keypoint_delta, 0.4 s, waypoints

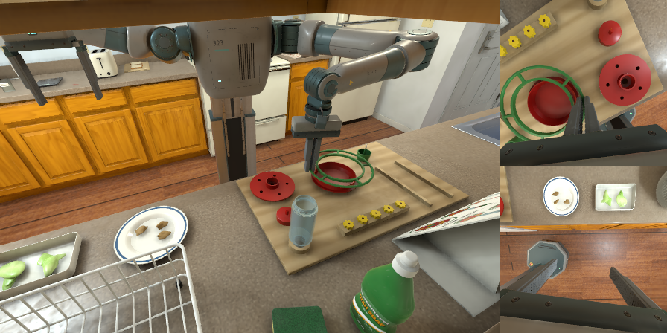R -488 203 614, 0 100 0, -98 0 -22, 128. L 175 445 596, 0 100 0, -100 0 0, 6. Base. Camera 519, -2 59 81, 100 3 0

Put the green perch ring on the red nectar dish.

R500500500500500500500499500 L491506504506500500494500499 B500500500
